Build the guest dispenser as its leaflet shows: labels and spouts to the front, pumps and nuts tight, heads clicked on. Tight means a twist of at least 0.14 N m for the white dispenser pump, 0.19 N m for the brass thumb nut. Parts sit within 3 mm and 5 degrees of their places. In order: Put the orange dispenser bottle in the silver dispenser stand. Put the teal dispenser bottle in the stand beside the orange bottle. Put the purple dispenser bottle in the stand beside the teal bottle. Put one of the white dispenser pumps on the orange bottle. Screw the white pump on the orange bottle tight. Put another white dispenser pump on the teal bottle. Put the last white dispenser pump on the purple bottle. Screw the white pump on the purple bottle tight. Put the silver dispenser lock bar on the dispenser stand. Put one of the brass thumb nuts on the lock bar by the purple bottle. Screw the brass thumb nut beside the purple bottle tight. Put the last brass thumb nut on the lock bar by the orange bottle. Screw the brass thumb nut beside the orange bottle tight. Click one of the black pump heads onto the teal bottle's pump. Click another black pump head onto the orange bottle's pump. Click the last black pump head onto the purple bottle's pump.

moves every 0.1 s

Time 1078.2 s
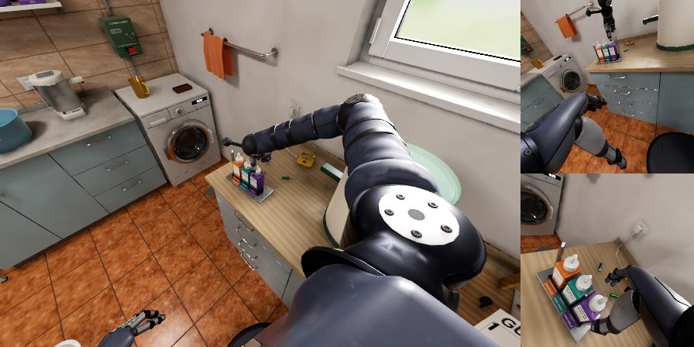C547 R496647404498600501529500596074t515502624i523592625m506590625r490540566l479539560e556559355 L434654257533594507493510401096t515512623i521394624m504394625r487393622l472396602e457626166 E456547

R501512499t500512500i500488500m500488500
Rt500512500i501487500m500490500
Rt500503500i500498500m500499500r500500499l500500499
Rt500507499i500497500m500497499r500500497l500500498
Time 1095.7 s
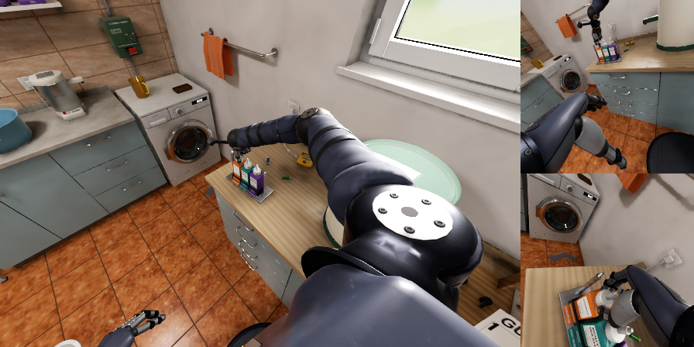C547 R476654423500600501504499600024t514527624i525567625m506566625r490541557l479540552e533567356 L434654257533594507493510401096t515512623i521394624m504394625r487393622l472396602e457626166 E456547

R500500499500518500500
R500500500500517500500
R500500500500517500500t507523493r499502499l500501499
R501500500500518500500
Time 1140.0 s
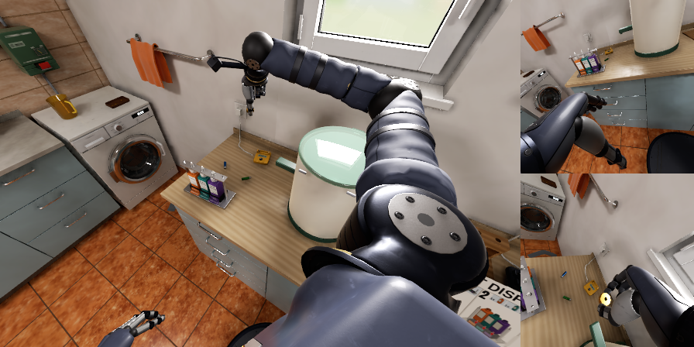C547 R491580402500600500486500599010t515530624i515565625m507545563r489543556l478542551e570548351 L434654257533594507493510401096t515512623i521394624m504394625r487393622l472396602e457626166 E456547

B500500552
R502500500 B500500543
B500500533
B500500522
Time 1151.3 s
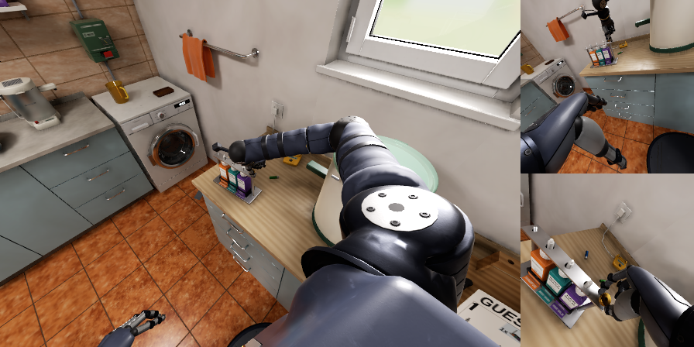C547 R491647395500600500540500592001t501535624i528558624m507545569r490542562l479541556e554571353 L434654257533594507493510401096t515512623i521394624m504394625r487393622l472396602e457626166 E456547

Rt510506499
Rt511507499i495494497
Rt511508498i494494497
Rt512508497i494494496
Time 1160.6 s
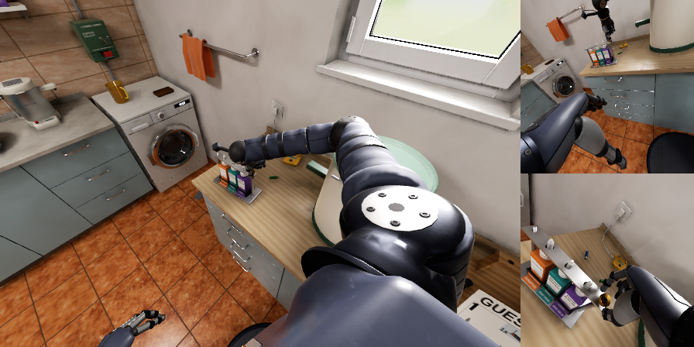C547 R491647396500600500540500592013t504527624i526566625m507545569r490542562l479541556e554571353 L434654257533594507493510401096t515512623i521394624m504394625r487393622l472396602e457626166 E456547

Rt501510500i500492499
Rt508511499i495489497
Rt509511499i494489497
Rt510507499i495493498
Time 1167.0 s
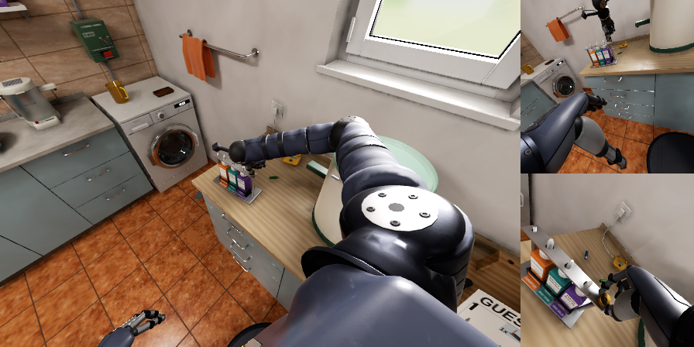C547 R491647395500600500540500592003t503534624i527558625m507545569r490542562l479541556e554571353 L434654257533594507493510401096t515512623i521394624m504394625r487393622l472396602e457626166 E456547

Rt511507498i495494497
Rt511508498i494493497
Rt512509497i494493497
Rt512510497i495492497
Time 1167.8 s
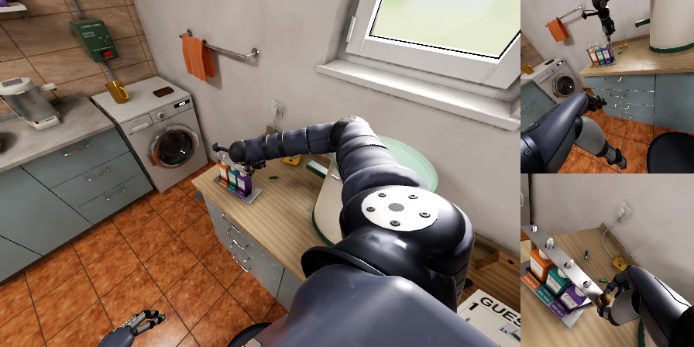C547 R491647395500600500540500592011t515528624i516564625m507545569r490542562l479541556e554571353 L434654257533594507493510401096t515512623i521394624m504394625r487393622l472396602e457626166 E456547

Rt500496500i500505500
Rt495498500i504503500
Rt489501500i510499500
Rt486506500i514495500
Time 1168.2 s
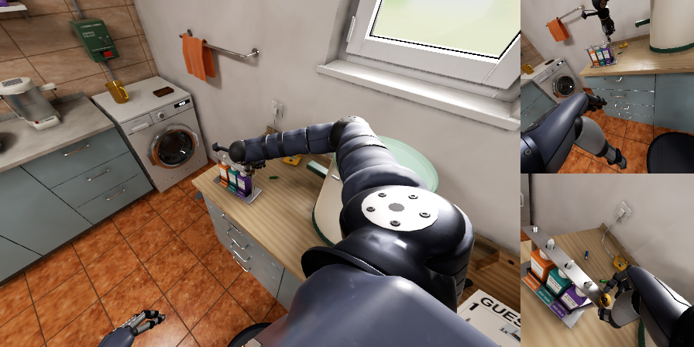C547 R491647395500600500540500592016t510525624i520568625m507545569r490542562l479541556e555571353 L434654257533594507493510401096t515512623i521394624m504394625r487393622l472396602e457626166 E456547

Rt488507500i511493500
Rt496508499i504492499
Rt504510499i497490498
Rt509512499i494489497
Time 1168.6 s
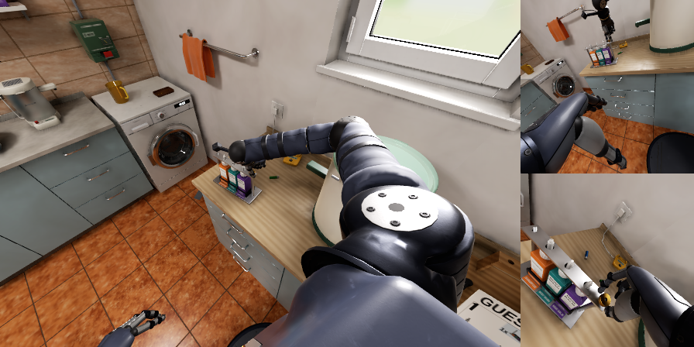C547 R491647395500600500540500592003t500534624i529558624m507545569r490542562l479541556e554571353 L434654257533594507493510401096t515512623i521394624m504394625r487393622l472396602e457626166 E456547

Rt510508500
Rt510507499i496493498
Ri495494497
Rt510507498i494494497
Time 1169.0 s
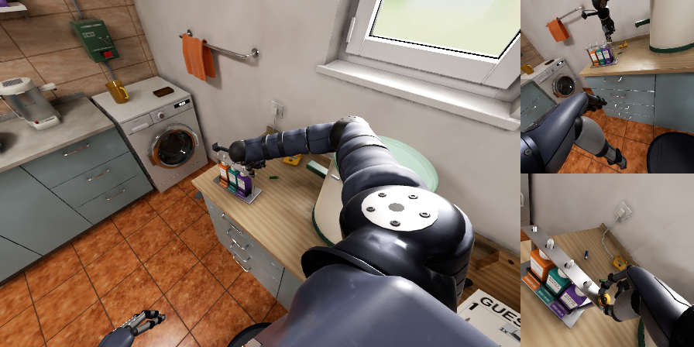C547 R491647395500600500540500592003t503534624i528558625m507545569r490542562l479541556e554571353 L434654257533594507493510401096t515512623i521394624m504394625r487393622l472396602e457626166 E456547

Rt511508498i494493497
Rt512509497i494493497
Rt512510497i495492497
Rt511511497i495491497
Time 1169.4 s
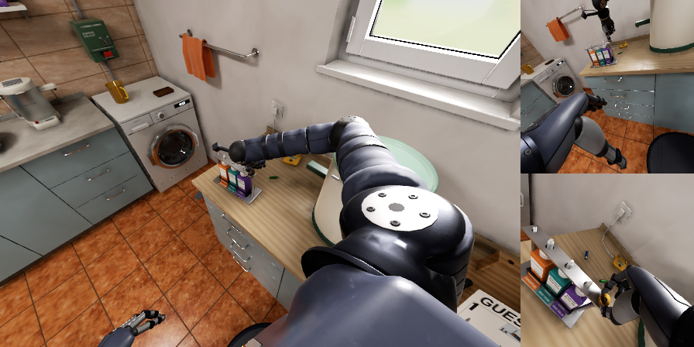C547 R491647395500600500540500592009t509530624i520563625m507545569r490542562l479541556e555571353 L434654257533594507493510401096t515512623i521394624m504394625r487393622l472396602e457626166 E456547

Rt510512497
Rt504500499i497501500
Rt502498499i499504500
Rt501496499i500505499
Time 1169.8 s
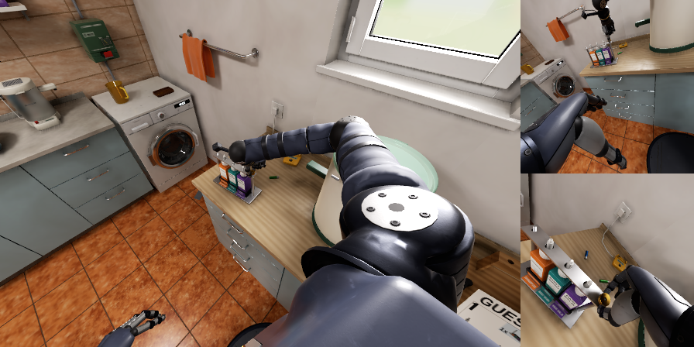C547 R491647395500600500540500592013t515527624i515565625m507545569r490542562l479541556e555571353 L434654257533594507493510401096t515512623i521394624m504394625r487393622l472396602e457626166 E456547

Rt498498500i503504500
R500500500t492500500i508501500
Rt486504500i512496500
Rt486507500i512493500
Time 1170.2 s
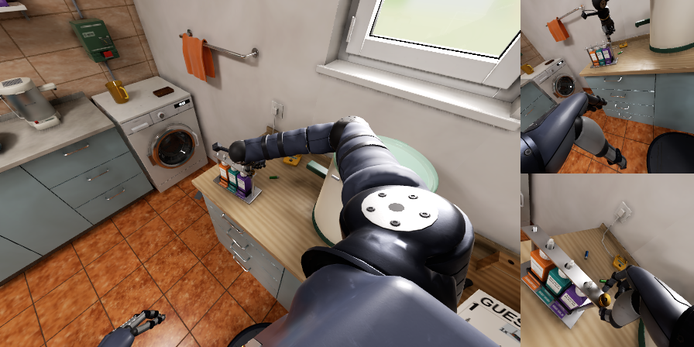C547 R491647396500600500540500592016t510526624i521568625m507545569r490542562l479541556e555571353 L434654257533594507493510401096t515512623i521394624m504394625r487393622l472396602e457626166 E456547

Rt492508500i507493500
Rt501509500i500492499
Rt508511499i495489498
Rt509511498i494489497
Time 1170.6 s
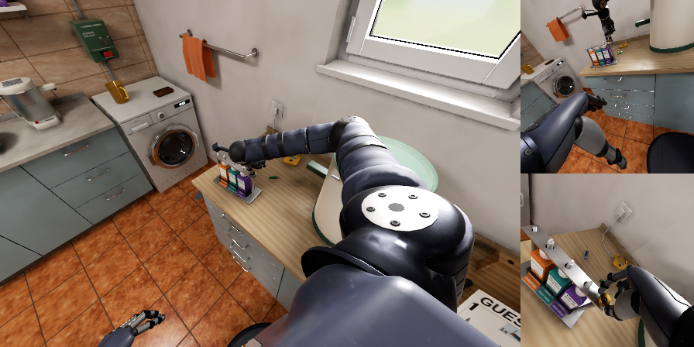C547 R491647395500600500540500592002t501535624i529558624m507545569r490542562l479541556e554571353 L434654257533594507493510401096t515512623i521394624m504394625r487393622l472396602e457626166 E456547

Rt510507499i495493498
hold
Rt510507499i495494497
Rt511507498i495494497
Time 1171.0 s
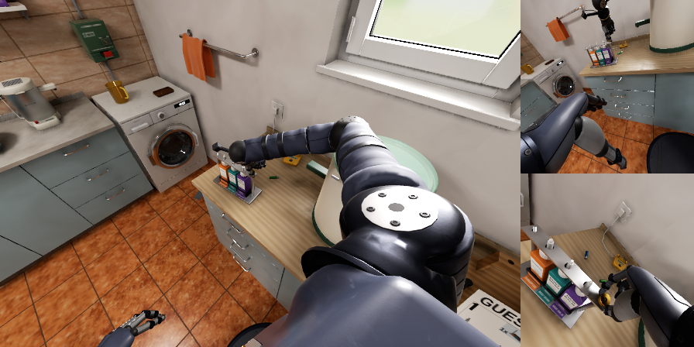C547 R491647395500600500540500592004t503533624i526559625m507545569r490542562l479541556e554571353 L434654257533594507493510401096t515512623i521394624m504394625r487393622l472396602e457626166 E456547

Rt512508497i494493496
Rt512509497i494493497
Rt512510497i495492497
Ri496491497
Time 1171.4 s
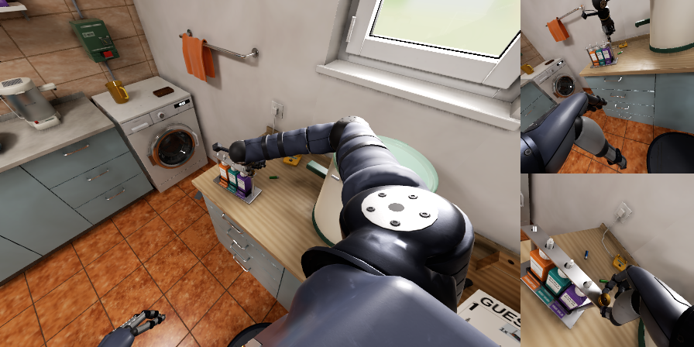C547 R491647395500600500540500592009t509529624i520562625m507545569r490542562l479541556e554571353 L434654257533594507493510401096t515512623i521394624m504394625r487393622l472396602e457626166 E456547

Rt508512496
Rt502499499i498503500
Rt501496499i499506500
Rt499497500i501505500
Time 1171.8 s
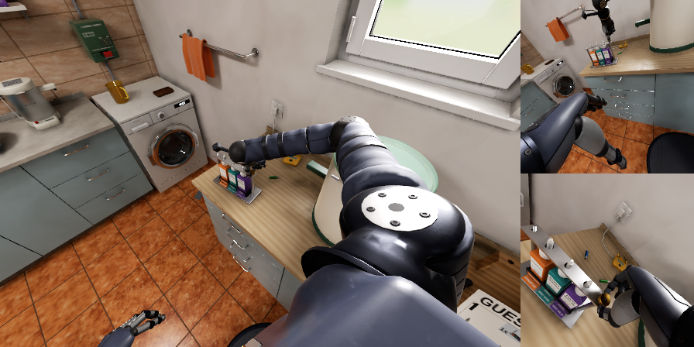C547 R491647395500600500540500592014t515527624i515566625m507545569r490542562l479541556e554571353 L434654257533594507493510401096t515512623i521394624m504394625r487393622l472396602e457626166 E456547

Rt494499500i506502500
Rt488502500i511498500
Rt486506500i513494500
Rt490508500i510493500
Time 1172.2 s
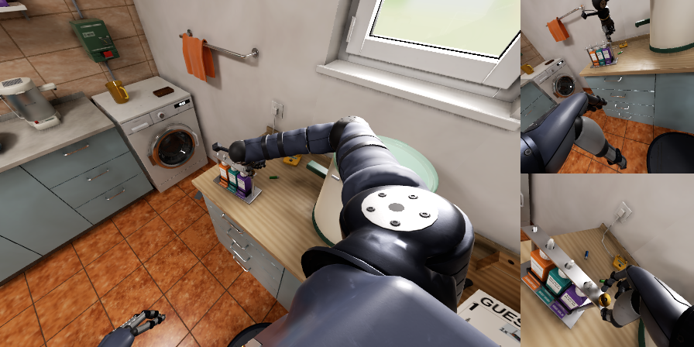C547 R491647396500600500540500592014t506527624i524567625m507545569r490542562l479541556e554571353 L434654257533594507493510401096t515512623i521394624m504394625r487393622l472396602e457626166 E456547

Rt498509500i503492499
Rt505510499i496490498
Rt509511499i494489497
Rt510508499i495493498
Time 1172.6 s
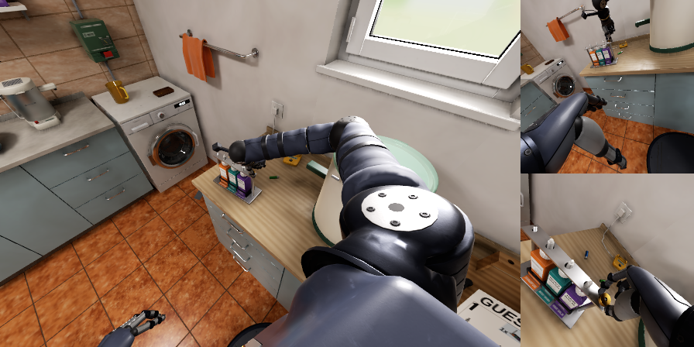C547 R491647395500600500540500592002t501535624i528558624m507545569r490542562l479541556e554571353 L434654257533594507493510401096t515512623i521394624m504394625r487393622l472396602e457626166 E456547

Rt510507499
Ri495494497
Rt511507498i495494497
Rt511508498i494493497
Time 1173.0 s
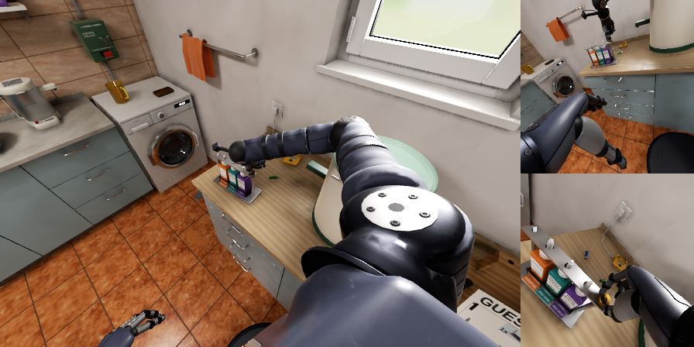C547 R491647395500600500540500592004t504533624i526559625m507545569r490542562l479541556e554571353 L434654257533594507493510401096t515512623i521394624m504394625r487393622l472396602e457626166 E456547

Rt512509497i494493497
Rt512510497i495492497
Ri496491497
Rt509512496i497490497
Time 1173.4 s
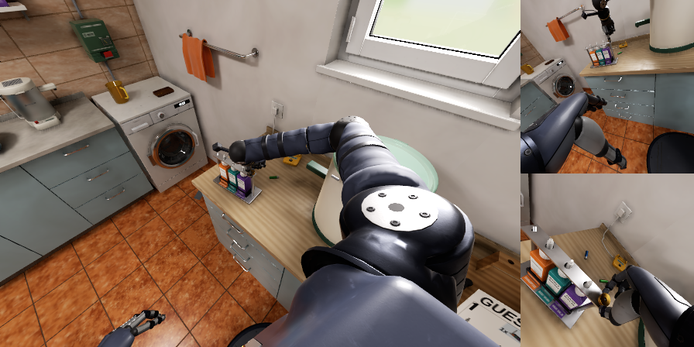C547 R491647395500600500540500592010t512529625i518563625m507545569r490542562l479541556e554571353 L434654257533594507493510401096t515512623i521394624m504394625r487393622l472396602e457626166 E456547

Rt503500499i497502500
Rt502497500i499505500
Rt501496500i500505500
Rt497498500i504503500
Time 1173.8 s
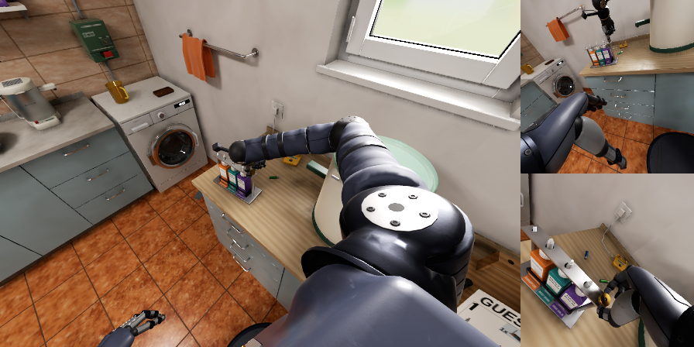C547 R491647395500600500540500592015t515526624i516567625m507545569r490542562l479541556e555571353 L434654257533594507493510401096t515512623i521394624m504394625r487393622l472396602e457626166 E456547

Rt490501500i509500500
Rt486505500i513496500
Rt487507500i512493500
Rt494508499i505492499
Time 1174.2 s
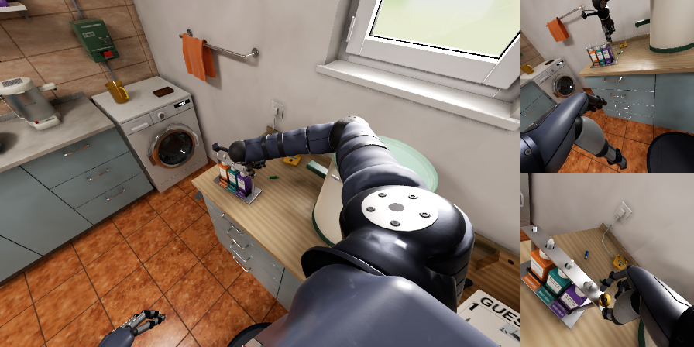C547 R491647396500600500540500592011t502529624i529564625m507545569r490542562l479541556e554571353 L434654257533594507493510401096t515512623i521394624m504394625r487393622l472396602e457626166 E456547

Rt502510499i498491498
Rt508511498i494489497
Rt511508500i495492498
Rt510507499
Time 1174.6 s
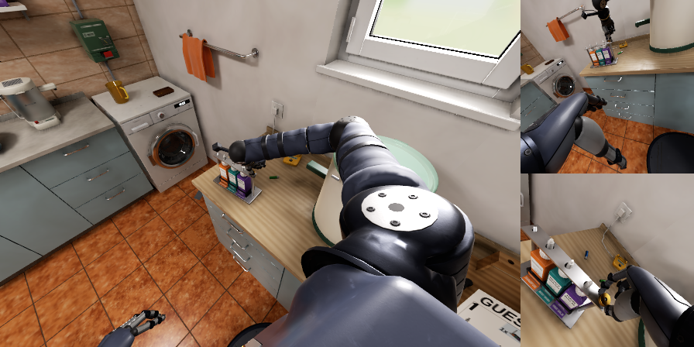C547 R491647395500600500540500592002t502534624i528558624m507545569r490542562l479541556e554571353 L434654257533594507493510401096t515512623i521394624m504394625r487393622l472396602e457626166 E456547

Ri495493498
Rt510507498i495493497
Rt511508498i494493497
Rt512508497i494493496
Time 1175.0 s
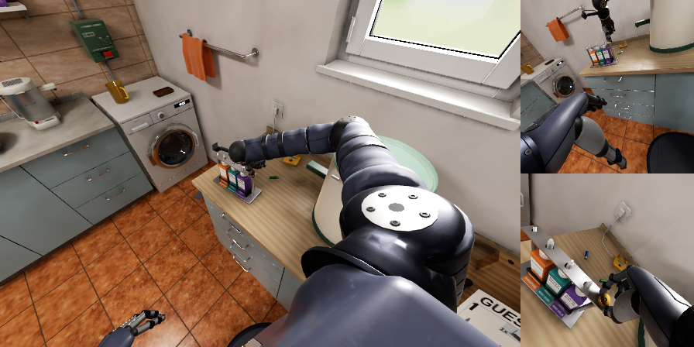C547 R491647395500600500540500592006t505532624i525560625m507545569r490542562l479541556e555571353 L434654257533594507493510401096t515512623i521394624m504394625r487393622l472396602e457626166 E456547

Rt512510497i494493497
Rt511511497i495492497
Rt510512497
Rt504501500i497501500
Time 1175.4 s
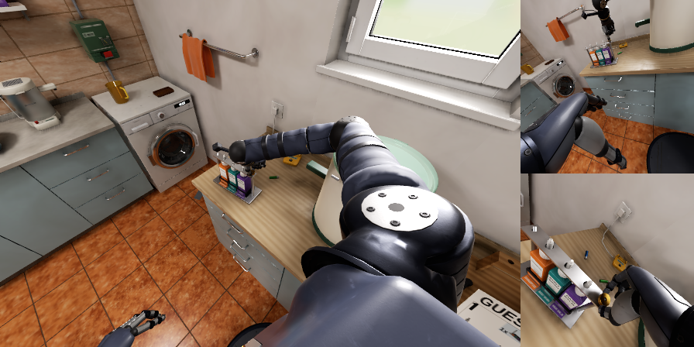C547 R491647395500600500540500592010t513529624i517563625m507545569r490542562l479541556e554571353 L434654257533594507493510401096t515512623i521394624m504394625r487393622l472396602e457626166 E456547

Rt502498499i498503500
Rt501496499i499505500
Rt499497499i501504499
Rt493499500i507502500
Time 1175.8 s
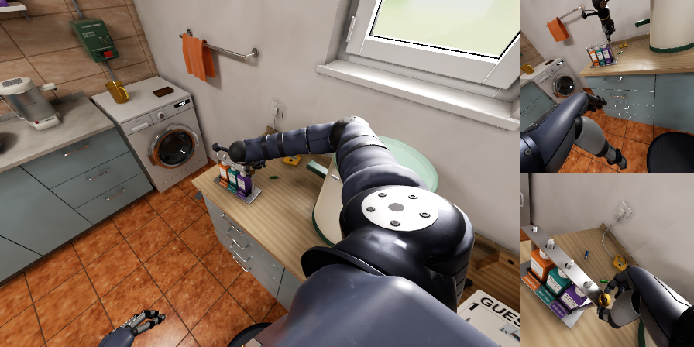C547 R491647395500600500540500592015t515526624i515567625m507545569r490542562l479541556e555571353 L434654257533594507493510401096t515512623i521394624m504394625r487393622l472396602e457626166 E456547

Rt488503500i512497500
Rt486507500i513494500
Rt491508500i508493500
Rt499509500i501492499
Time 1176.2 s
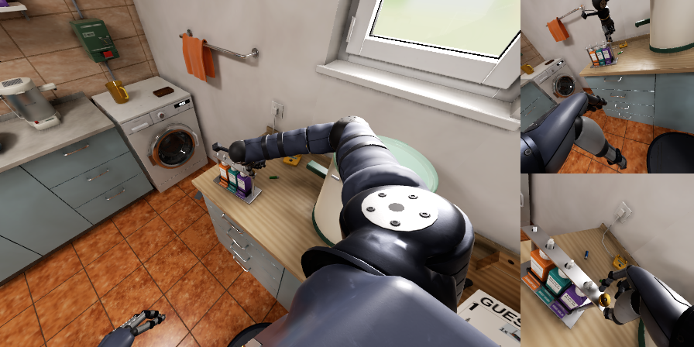C547 R491647396500600500540500592008t500531624i530563625m507545569r490542562l479541556e554571353 L434654257533594507493510401096t515512623i521394624m504394625r487393622l472396602e457626166 E456547

Rt507511499i496489498
Rt509511499i494489497
Rt510507499i496493498
Ri496493498
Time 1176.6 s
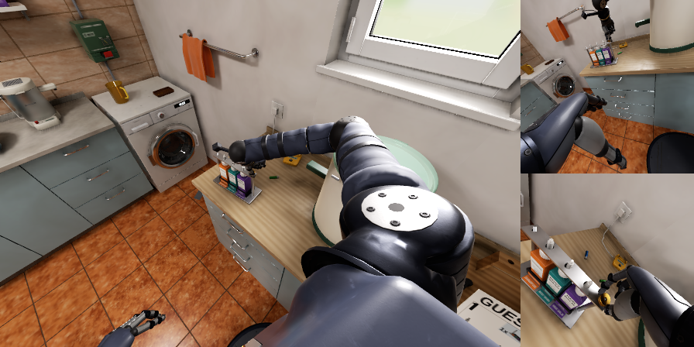C547 R491647395500600500540500592002t502535624i528558625m507545569r490542562l479541556e554571353 L434654257533594507493510401096t515512623i521394624m504394625r487393622l472396602e457626166 E456547

Rt510507498i495494497
Rt511507498i494494497
Rt512508498i494494497
Rt512509497i494493497
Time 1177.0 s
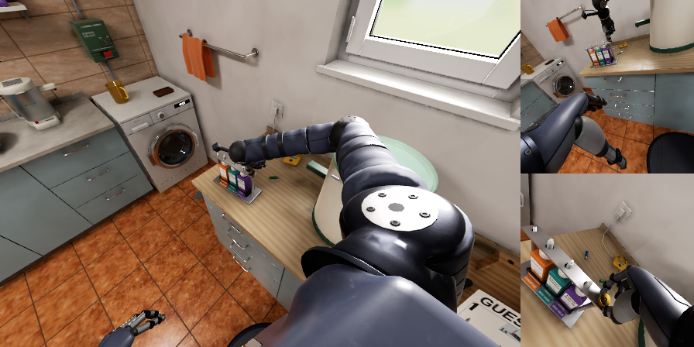C547 R491647395500600500540500592007t506531624i523561625m507545569r490542562l479541556e555571353 L434654257533594507493510401096t515512623i521394624m504394625r487393622l472396602e457626166 E456547

Rt512510497i495492497
Ri496491497
Ri498490497
R499500500t503500500i497502500
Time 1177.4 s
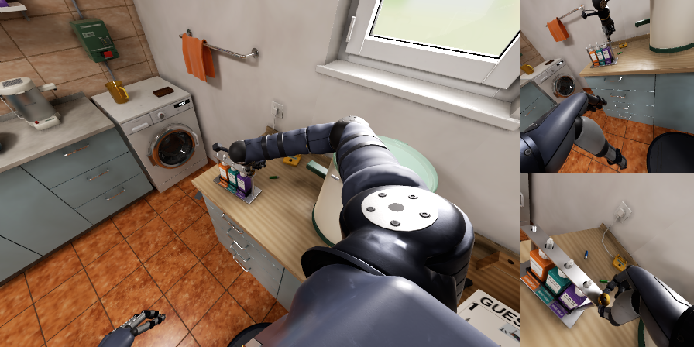C547 R491647395500600500540500592010t514529624i516563625m507545569r490542562l479541556e554571353 L434654257533594507493510401096t515512623i521394624m504394625r487393622l472396602e457626166 E456547

Rt502497499i499505500
Rt500496499i500505500
Rt496498500i505503500
Rt489501500i510499500
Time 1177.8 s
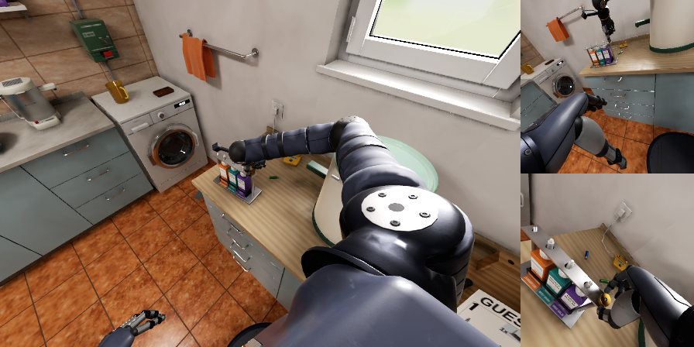C547 R491647395500600500540500592017t514525624i517568625m507545569r490542562l479541556e555571353 L434654257533594507493510401096t515512623i521394624m504394625r487393622l472396602e457626166 E456547

Rt486506500i514495500
Rt488507500i511493500
Rt496508500i504492499
Rt504510499i497490498
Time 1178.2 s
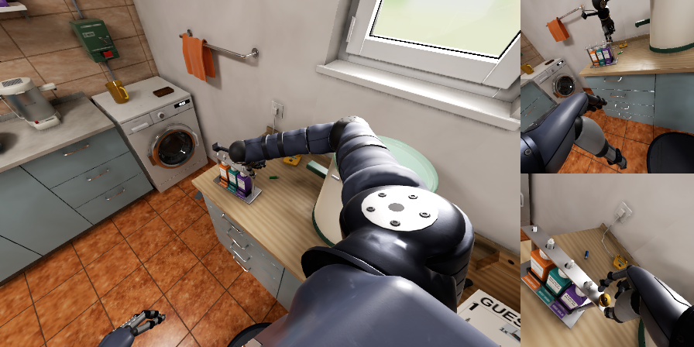C547 R491647395500600500540500592006t499532624i531561625m507545569r490542562l479541556e554571353 L434654257533594507493510401096t515512623i521394624m504394625r487393622l472396602e457626166 E456547

Rt509512499i494489497
Rt510508499i495492498
Ri495493498
Rt510507498i495494497
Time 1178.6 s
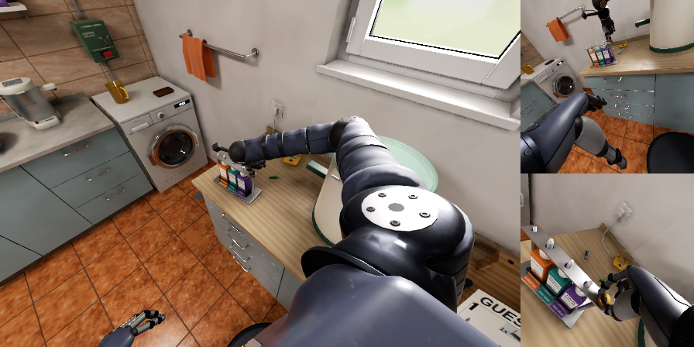C547 R491647395500600500540500592002t503534624i528558625m507545569r490542562l479541556e554571353 L434654257533594507493510401096t515512623i521394624m504394625r487393622l472396602e457626166 E456547

Rt510507498i494494497
Rt511508498
Rt511509497i494493497
Rt512510497i495492497
